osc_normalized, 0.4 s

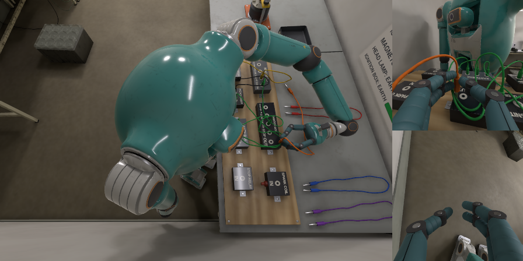R -128 -315 360, -67 7 -74, -38 82 43, 17, tips 0 -18 145, 12 16 146, -12 16 146. L 340 150 886, -76 -65 -4, -65 76 -5, 5, tips 0 10 145, 12 -10 146, -12 -13 147. Base. Camera 193 -199 1580, -22 29 -93, 86 50 -5

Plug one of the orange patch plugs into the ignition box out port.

[0.000, 0.000, 0.000, 0.000, 0.000, 0.000, 0.73, 0.000, 0.000, 0.000, 0.000, 0.000, 0.000, 0.000, 0.000, 0.000, -0.063, -0.009, 0.049, 0.000, 0.000, 0.000, 1.00, 0.000, 0.000, 0.000, 0.000, 0.000, 0.000, 0.000, 0.000, 0.000, 0.000, 0.000, 0.000]
